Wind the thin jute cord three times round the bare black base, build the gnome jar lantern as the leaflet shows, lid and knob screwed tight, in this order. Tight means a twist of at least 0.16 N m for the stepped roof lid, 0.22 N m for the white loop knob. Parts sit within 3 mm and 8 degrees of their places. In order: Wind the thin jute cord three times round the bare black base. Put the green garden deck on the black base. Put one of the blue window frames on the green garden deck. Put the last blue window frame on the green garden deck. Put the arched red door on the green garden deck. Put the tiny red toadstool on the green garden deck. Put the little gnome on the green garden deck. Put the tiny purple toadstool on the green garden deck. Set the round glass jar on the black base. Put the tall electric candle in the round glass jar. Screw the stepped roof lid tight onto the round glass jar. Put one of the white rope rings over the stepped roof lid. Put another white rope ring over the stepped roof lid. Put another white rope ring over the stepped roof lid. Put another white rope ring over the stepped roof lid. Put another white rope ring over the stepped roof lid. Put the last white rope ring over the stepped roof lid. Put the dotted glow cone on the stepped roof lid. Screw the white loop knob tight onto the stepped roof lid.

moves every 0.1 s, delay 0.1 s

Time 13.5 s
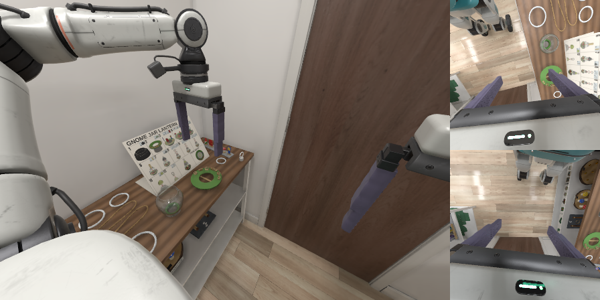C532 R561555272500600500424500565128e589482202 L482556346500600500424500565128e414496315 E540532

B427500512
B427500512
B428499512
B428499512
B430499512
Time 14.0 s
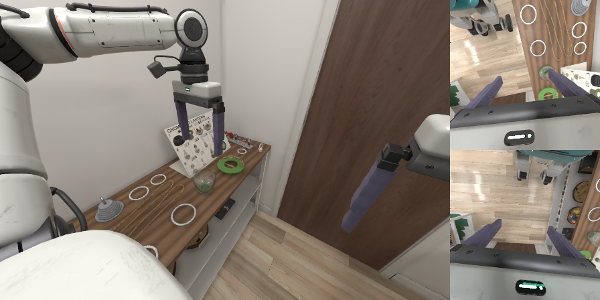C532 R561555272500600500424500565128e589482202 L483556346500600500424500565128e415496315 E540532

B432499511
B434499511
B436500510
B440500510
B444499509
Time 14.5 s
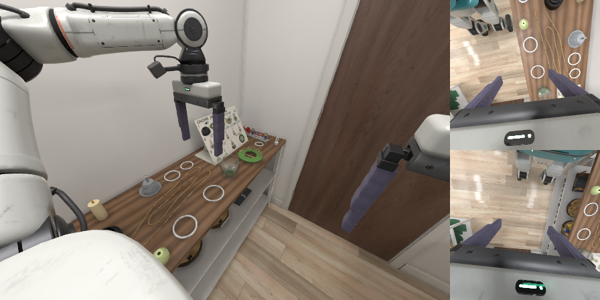C532 R561555272500600500424500565128e589482203 L483556346500600500424500565128e414496315 E540532

B448499509
B452500508
B457500507
B462500506
B467500505
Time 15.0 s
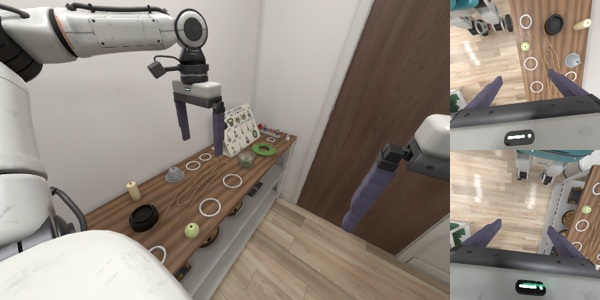C532 R561555272500600500424500565128e589482203 L483556346500600500424500565128e415496315 E540532

B473500505
B479500504
B485500503
B491500501
hold
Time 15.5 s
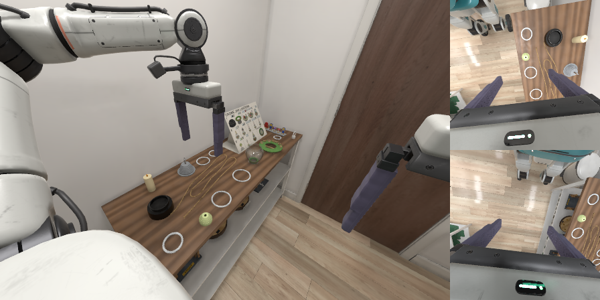C532 R561555272500600500424500565128e589482203 L483556346500600500424500565128e415496315 E540532

hold
hold
hold
hold
L491512502500499500497
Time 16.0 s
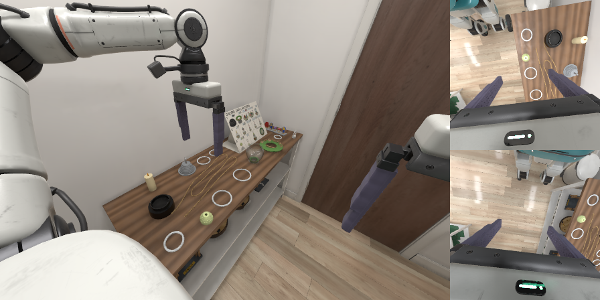C532 R561555272500600500424500565128e589482202 L482556346500600500424500565128e414496315 E540532

L481525505500497500493
L471536508500496500500
L465543510500495500489
L463546510500495500500
L464545509500495500496
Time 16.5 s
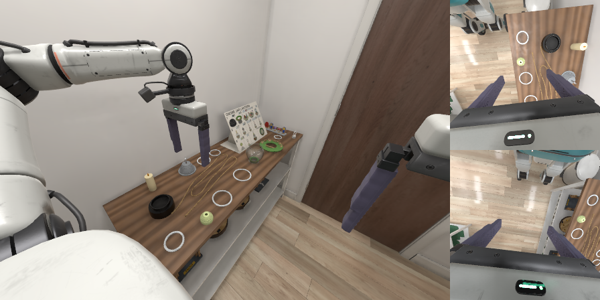C532 R561555272500600500424500565128e589482202 L471570349500600500420500560117e404509316 E540532

L469538507500496501500
L476531506500497501500
Re500500500 L480527506501497501500e499578502
L476531507500497501496e499565492
L466540507500495502500e492546480
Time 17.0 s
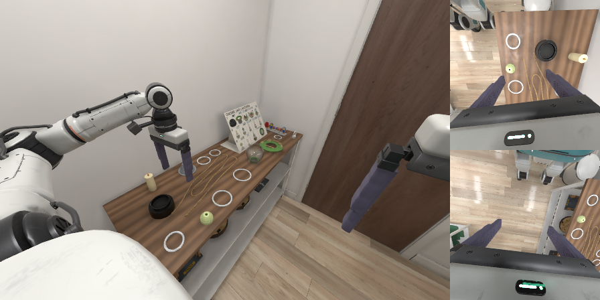C532 R561555272500600500424500565128e589482202 L457590353502600500416501555113e395547316 E540532

L462545509500494502495e487531474
L460547510500495501500e484516472
L462546510501495501496e486513474
L463545510501495501500e491516477
L471540508501496501500
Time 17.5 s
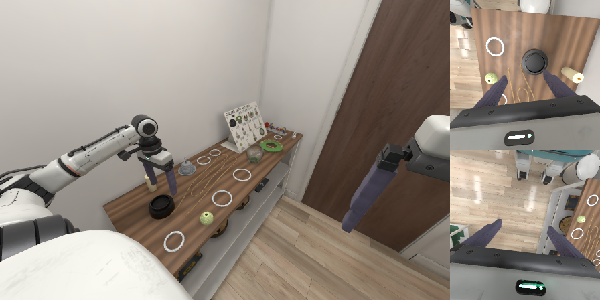C532 R561555272500600500424500565128e589482202 L437614358501600500411501547100e389564303 E540532

L483533505
L493522502500499501500
L498510501
hold
hold
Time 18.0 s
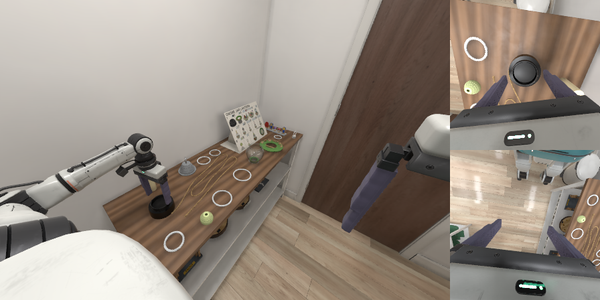C532 R561555272500600500424500565128e589482202 L429629360500600499410501543100e388569298 E540532

hold
hold
L501509499
L501519499
L500520500
L500515500501500500500
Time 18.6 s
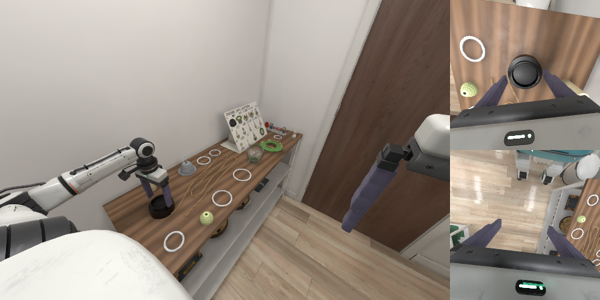C532 R561555272500600500424500565128e589482202 L429635360500600500410500543100e388570298 E540532

L500508500
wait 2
L500500500500500500460
L500500500500500500460
L500500500500500500460
hold
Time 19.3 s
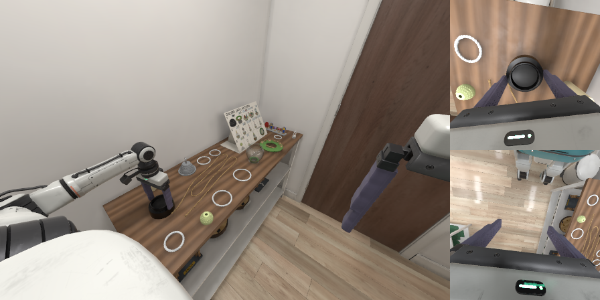C532 R561555272500600500424500565128e589482202 L429637360500600500410500543096e388571297 E540532

L500500500500500500460
L500500500500500500490
L500500500500500500490
L500500500500500500490
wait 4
L500500500500521500500
L500500500500542500500
L500500500500549500500
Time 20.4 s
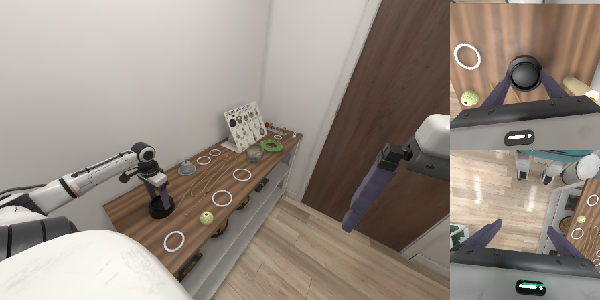C532 R561555272500600500424500565128e589482202 L429637360500600500421500561081e388570297 E540532

L500500500500549500500
L501500500500549500500
L500500500500550500500e497488503
L500500500500550500500
L500500500500549500500
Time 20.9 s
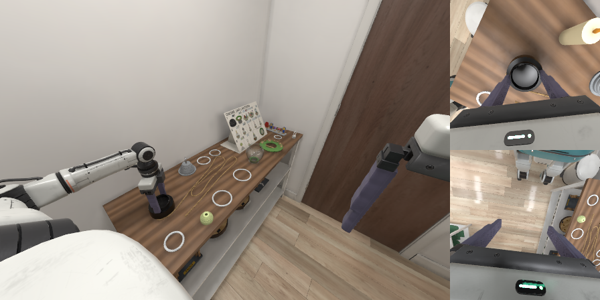C532 R561555272500600500424500565128e589482202 L429637360500600500502500600081e386565298 E540532

L501500500500549500500
L500500500500550501500
L499500500500550501500
L499500500500549500500
L500500500500549500500e499493502
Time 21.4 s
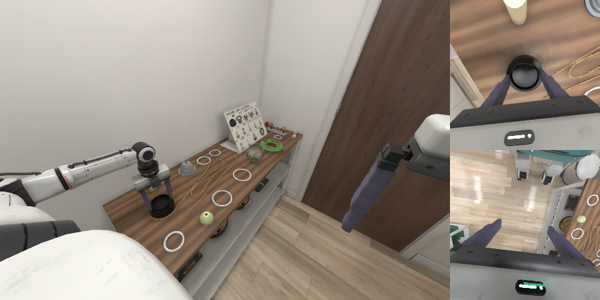C532 R561555272500600500424500565128e589482202 L429637360500600500582500558081e385561299 E540532

L501500500500550500500
L500500500500550500500
L500500500500546500515
L500500500500529500500
hold
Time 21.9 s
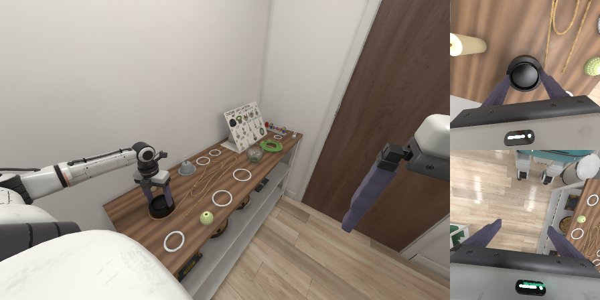C532 R561555272500600500424500565128e589482202 L429637360500600500597500474081e385559300 E540532

hold
hold
L500500500500500500500
L500500500500497500500e500498501
L500500500500479500500e500498501
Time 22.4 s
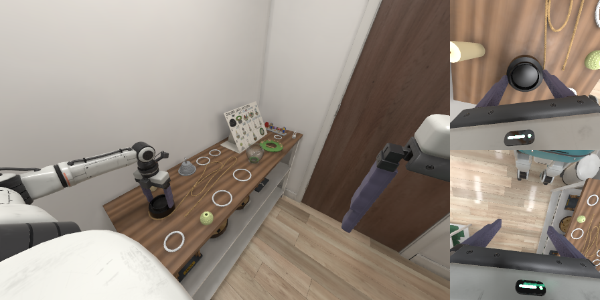C532 R561555272500600500424500565128e589482202 L429637360500600500596500471096e385559300 E540532

L500500500500459500500
L500500500500450500500
L500500500500449500500
L500501500500449500500
L500500500500449500500e501503500
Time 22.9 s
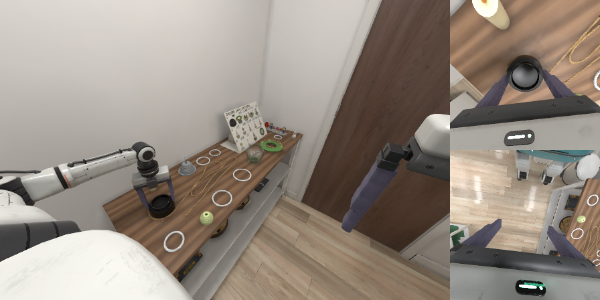C532 R561555272500600500424500565128e589482202 L429637360500600500588499548096e385560300 E540532

L500500500500449500500
L500500500500449500500
L500500500500449500500
L500500500500449500500
L500500500500449500500e502506499
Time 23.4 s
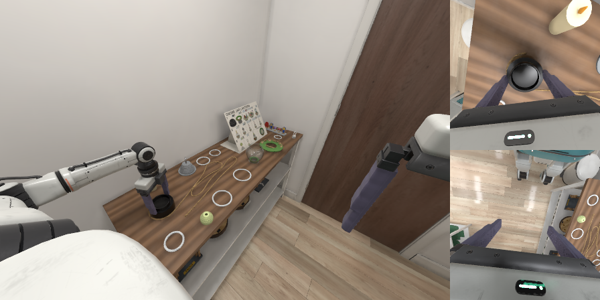C532 R561555272500600500424500565128e589482202 L429637360500600500510500600096e386564299 E540532

L500500500499449500500
L500500500499449500500
L500500500500449500500
L500500500500449500500
L500500500500449500500e503510497
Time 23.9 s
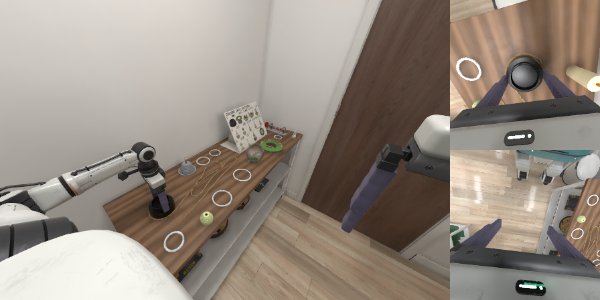C532 R561556272500600500424500565128e589482202 L429638360500600500423500564096e387569298 E540532

L500500500500449500500
L500501499500449500500
L500500500500449500500
L500500500500450500500e505512498
L500500500500450499500
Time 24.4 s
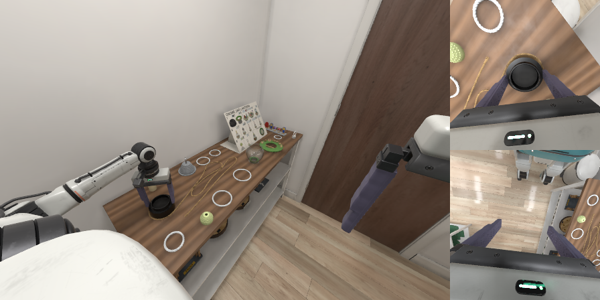C532 R561556272500600500424500565128e589482202 L429638360500600500404500473096e390576296 E540532

L500500500500449499500
L500500500500449500500e508512498
L500500500500449500500e503503500
L500500500500449500500e499498501
L500500500500449500500e500500501
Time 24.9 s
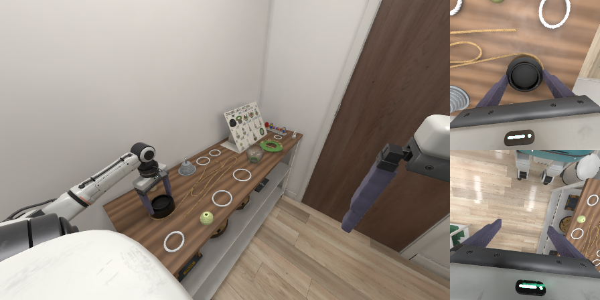C532 R561556272500600500424500565128e589482202 L429638360500600500467500405096e393582295 E540532

L500500500500449500500
L500500500500453500500
L500500500500471500500
L500500500500489500500
Le498498500
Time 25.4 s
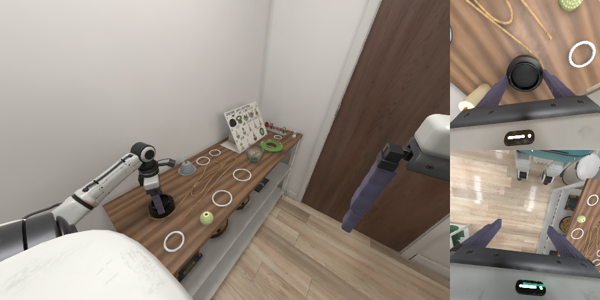C532 R561555272500600500424500565128e589482202 L429638360500600500540500408096e396586295 E540532

L500500501500501500460
L500500500500501500460
L500500500500500500460
L500500500500500500460
L500500500500500500490
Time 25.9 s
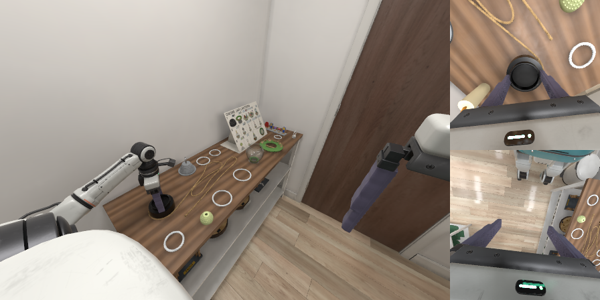C532 R561555272500600500424500565128e589482202 L429637360500600500541500409081e395585295 E540532

L500500500500500500490
L500500500500500500490
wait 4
L500500500500523500500
L500500500500546500500
L500500500500554500500
L500500500500554500500e489481503
L500500500500554500500
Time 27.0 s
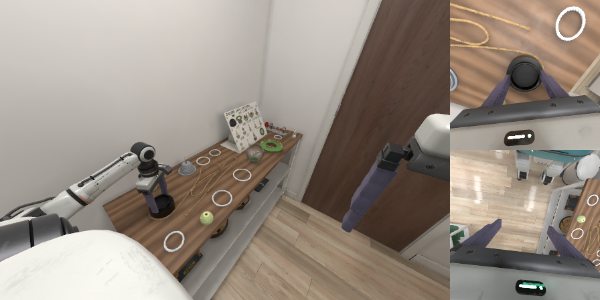C532 R561555272500600500424500565128e589482202 L429637360500600500477500403081e392580295 E540532

L500500500500554500500
L499500501500554500500
L500500501501554500500
L500500500501554500500e494485502
L500500501501554500500
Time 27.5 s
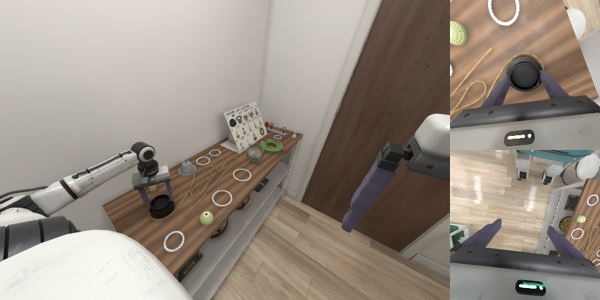C532 R561555272500600500424500565128e589482203 L429637360500600500405500468081e388572297 E540532

L500500502501554500500
L500500501501554500500
L500500500500554500500
L500500500500554500500
L500500500500554500500e497489502
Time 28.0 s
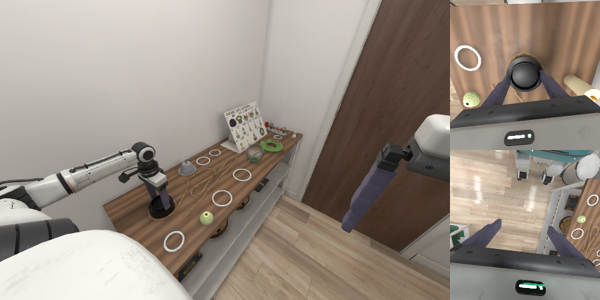C532 R561555272500600500424500565128e589482202 L429637360500600500423500564081e386566298 E540532

L500500500500554500500
L500500500500554500500
L500500500501554500500
L500500500501555500500
L500500501501555500500e499491503
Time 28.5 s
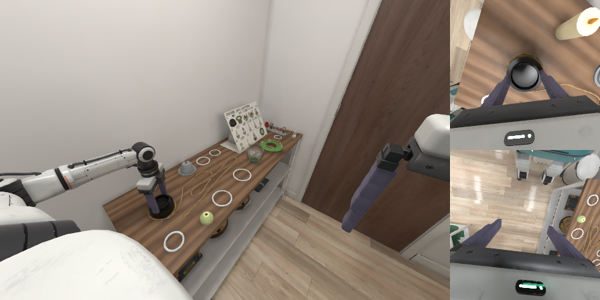C532 R561555272500600500424500565128e589482202 L429637360500600500515500599081e385561299 E540532

L500500501501554500500
L500500501501554500500
L499500501501554500500
L499500501501554500500e500504498
L500500501501554500500
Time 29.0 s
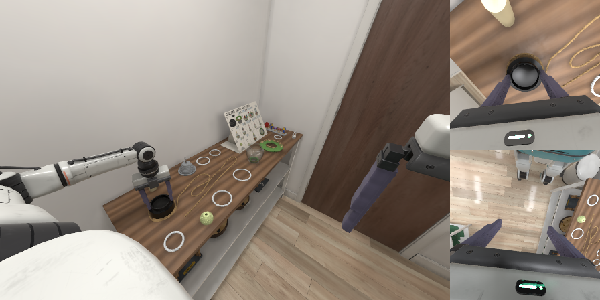C532 R561555272500600500424500565128e589482202 L429637360500600500592500539081e385558301 E540532

L501500500500551500515
L500500500500532500500
hold
hold
hold
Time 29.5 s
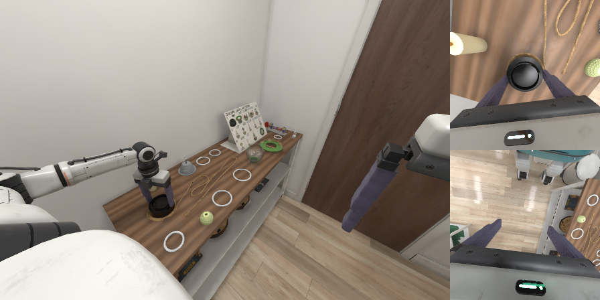C532 R561555272500600500424500565128e589482202 L429637360500600500598500481096e385558301 E540532

L500501500500500500500
L500501500500497500500
L500500500500478500500
L500499500500458500500
L500500500500450500500
L500500500500449500500e500504498
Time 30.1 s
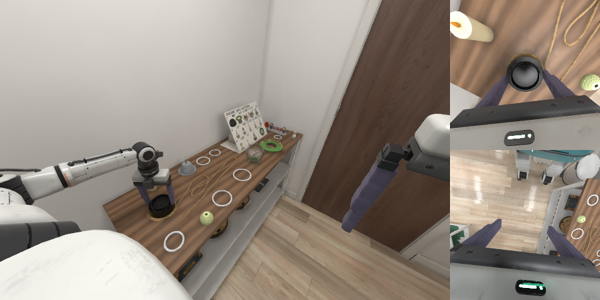C532 R561555272500600500424500565128e589482202 L429637360500600500599500513096e385560300 E540532

L500500500500449500500
L500500500500448500500
L500500500500448500500
L500500500500449500500
L500500500500449500500e501506498
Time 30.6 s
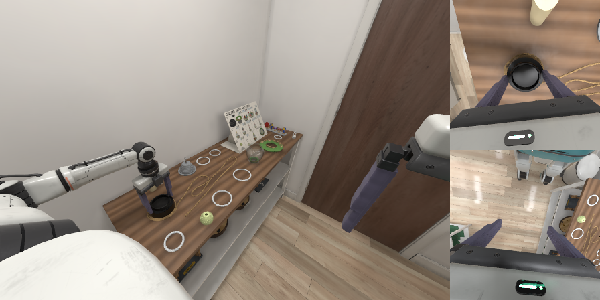C532 R561555272500600500424500565128e589482202 L429637360500600500545500590096e386563299 E540532

L500500500500448500500
L500500500500448500500
L500501500500449500500
L500500500500449500500e503508499
L500500500500448500500
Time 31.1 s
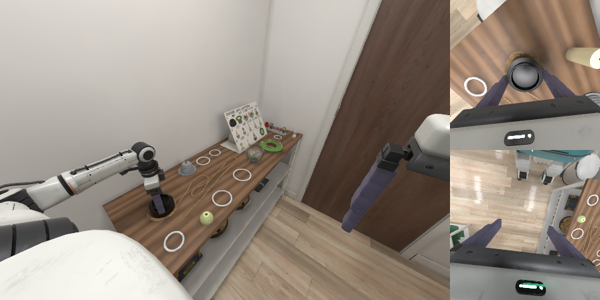C532 R561555272500600500424500565128e589482202 L429638360500600500451500587096e387568298 E540532

L500500500500448500500
L500500500500449500500
L500500499500449499500
L500500500500449499500
L500500500500449500500e506511499
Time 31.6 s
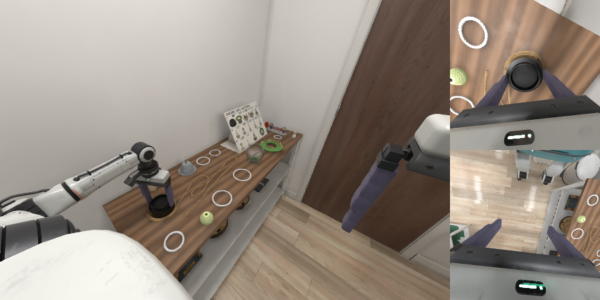C532 R561555272500600500424500565128e589482202 L429637360500600500400500508096e389575296 E540532

L500500500499448500500
L500500500500448500500
L500500500500449500500e504507499
L501500500500449500500e502503500
L500500500500448500500e500500500
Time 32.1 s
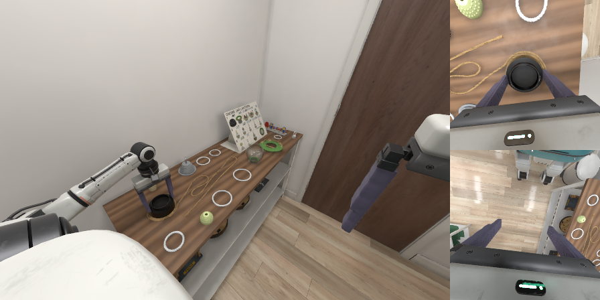C532 R561555272500600500424500565128e589482202 L429637360500600500438500422096e393581295 E540532

L500501500500448500500e500500499
L500500500500449500500e499498500
L500500500500449499500
L500500500500452500500e507512498
L500500500500470500500
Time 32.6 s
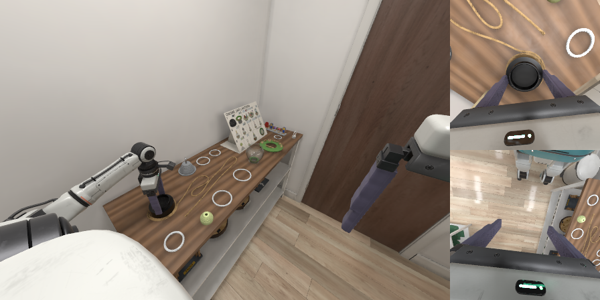C532 R561555272500600500424500565128e589482202 L429638360500600500531500405096e394583295 E540532

hold
L500500500500499500500
L500500500500500500460
L500500500500500500460
L500500499500500500460
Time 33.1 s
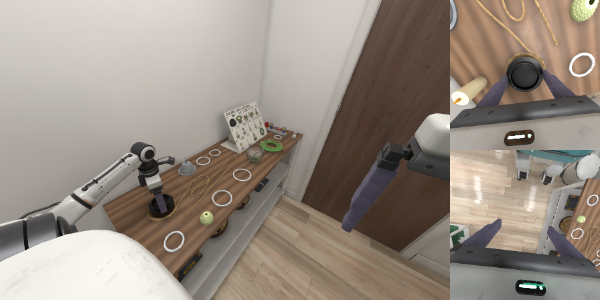C532 R561555272500600500424500565128e589482202 L429637360500600500555500416096e395585295 E540532

L500501499500500500460
L500501499500500500490
L500501499500501500490
L500501499500501500490
L500501499500500500500
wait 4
L500501500500522500500
L500501500500544500500
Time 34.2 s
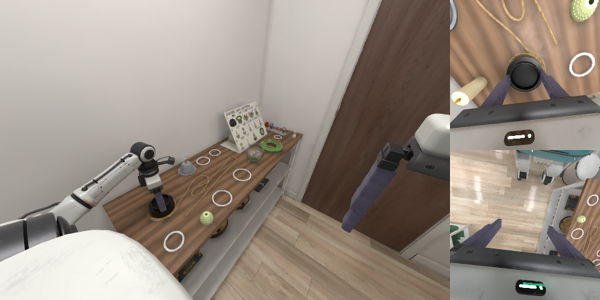C532 R561555272500600500424500565128e589482202 L429637360500600500555500416082e395585295 E540532

L500500500500551500500
L500500500500551500500e490482503
L500500501500552500500
L500500501500552501500
L500500500500552501500
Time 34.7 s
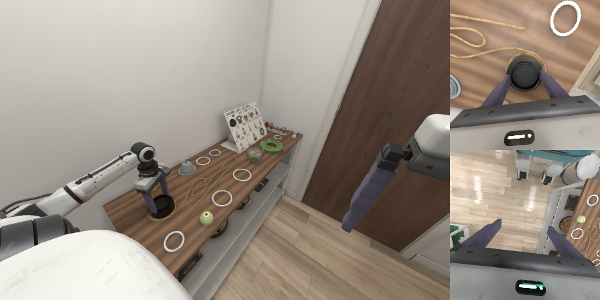C532 R561555272500600500424500565128e589482203 L429637360501600500468500405082e390577296 E540532

L500500500500552500500e493485502
L500500500500552500500
L500501501500552500500
L500501501500552500500
L499500500501552500500e496488502
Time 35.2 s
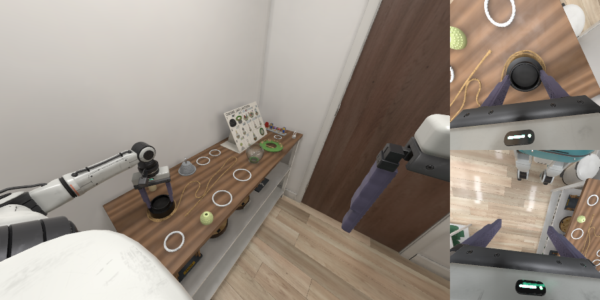C532 R561555272500600500424500565128e589482203 L429637360500600500403500474082e387569298 E540532

L499500500501552500500
L500501501500552500500
L500501500500552500500
L500501500500552500500
L500500500500552500500
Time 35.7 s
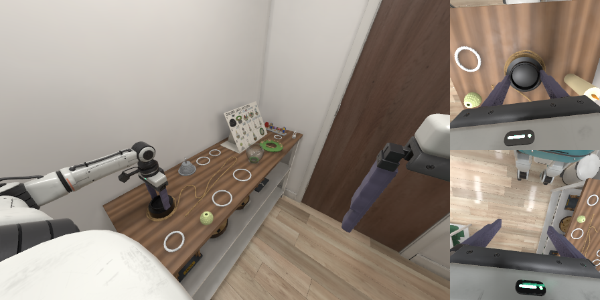C532 R561555272500600500424500565128e589482202 L429637360500600500425500566082e386564299 E540532

L500501500500552500500e498491502
L500501500500552500500
L500500500501551500500
L500500500501551500500
L500501501501552500500e499492502
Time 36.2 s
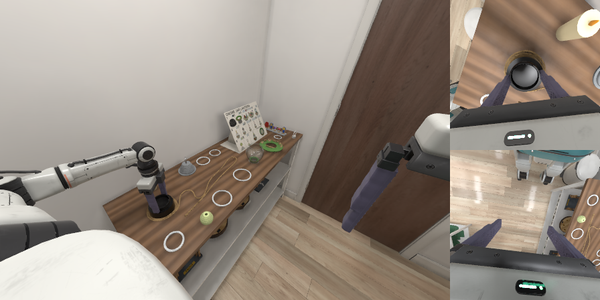C532 R561555272500600500424500565128e589482202 L429637360501600500512500599082e385560300 E540532

L500500501501552500500
L499501501501552500500e500501499
L499501501501552500500
L500500501501552500500
L500501500501552500500
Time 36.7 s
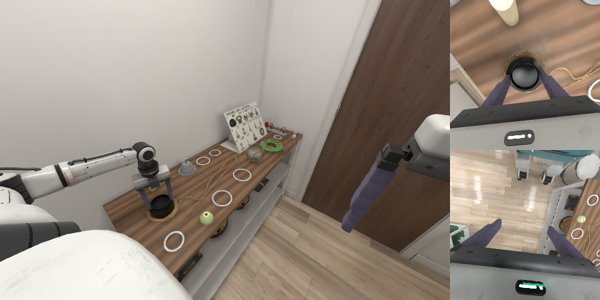C532 R561555272500600500424500565128e589482203 L429638360500600500589500545082e385559301 E540532

L500501501501548500514
L500500500500530500500
L500500500500511500500
hold
hold
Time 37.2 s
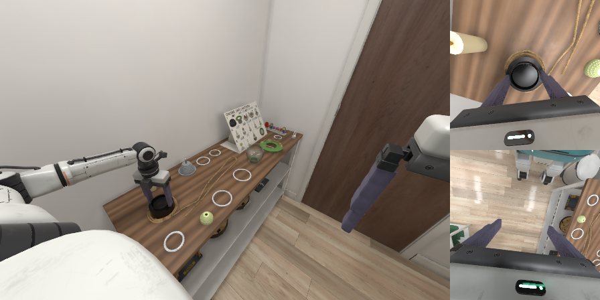C532 R561555272500600500424500565128e589482202 L429638360500600500598500481085e385558300 E540532

hold
L500501500500496500500
L500501500500478500500
L500500501500459500500
L500500500500450500500
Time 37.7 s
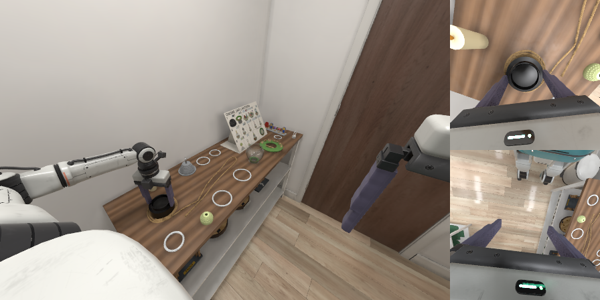C532 R561555272500600500424500565128e589482202 L429638360500600500600500495096e385558300 E540532

L500500500500449500500
L500500500500449499500
L500500500500448500500e500504498
L500500500500448500500
L500500500500449500500
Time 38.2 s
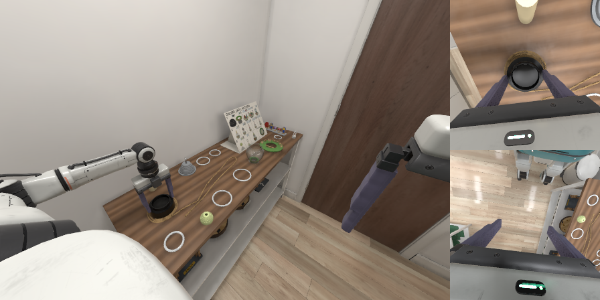C532 R561555272500600500424500565128e589482202 L429638360500600500561500579096e385562299 E540532

L500500500500449500500
L500500500500448500500e501505499
L500500500500448500500
L500500500499449500500
L500500500500449499500
